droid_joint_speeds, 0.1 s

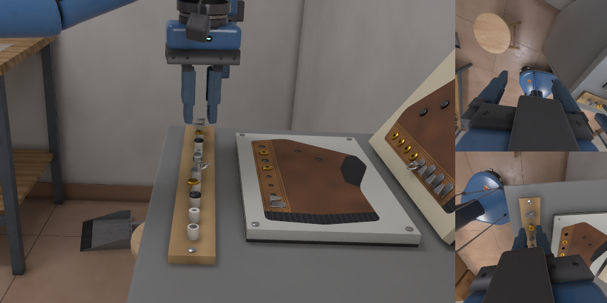R joints -24 17 90 0 -107 -61, 493 -28 36, 0 0 -100, 100 -9 0, 22. L joints -1 22 84 0 -106 1, 566 203 49, 0 0 -100, 0 -100 0, 94. Torso joints 842. Base. Camera 350 -703 266, 25 89 -38, 97 -24 5

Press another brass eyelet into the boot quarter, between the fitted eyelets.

[-0.01, -0.02, -0.11, 0.00, 0.13, 0.01, 0.77, 0.00, -0.01, 0.01, 0.00, 0.00, 0.00, 0.00, 0.000, 0.000, 0.000, 0.00]
